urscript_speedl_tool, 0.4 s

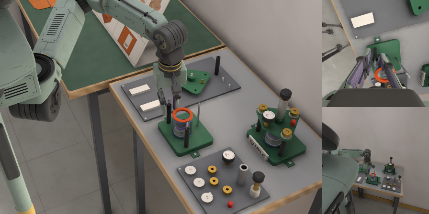R 33 921 968, 1 100 1, 97 -1 23, 23. Base. Camera 1005, 1 69 72, 100 -1 0

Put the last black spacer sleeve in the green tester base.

speedl(in_tool([0.004, 0.005, -0.092, 0.02, 0.00, 0.00]), a=5)
rq_move(206)
set_base([0.000, 0.000, 0.000])
